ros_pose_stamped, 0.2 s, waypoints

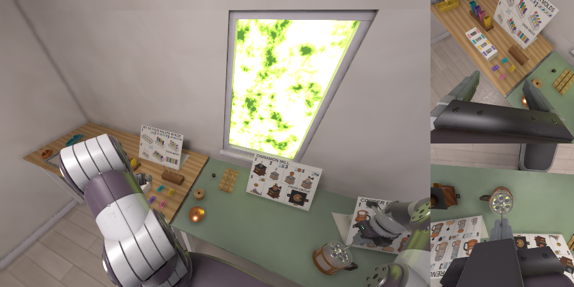R 442 -424 1171, -1 1 -100, -25 97 1, 5. L 294 531 1263, 46 41 -79, 65 -76 -2, 94. Base. Camera 21 31 1872, 71 28 -65, 37 -93 0
right_pose: {position: {x: 0.4421, y: -0.4244, z: 1.1709}, orientation: {x: 0.126, y: -0.992, z: -0.005, w: 0.005}}
right_gripper: {position: 0.0053}
left_pose: {position: {x: 0.2943, y: 0.5310, z: 1.2630}, orientation: {x: -0.889, y: -0.324, z: -0.300, w: 0.119}}
left_gripper: {position: 0.0940}
base: {forward: 0.0000, left: 0.0000, turn_left: 0.000}

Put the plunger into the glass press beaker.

right_pose: {position: {x: 0.4412, y: -0.4243, z: 1.1570}, orientation: {x: 0.126, y: -0.992, z: -0.005, w: 0.005}}
right_gripper: {position: 0.0000}
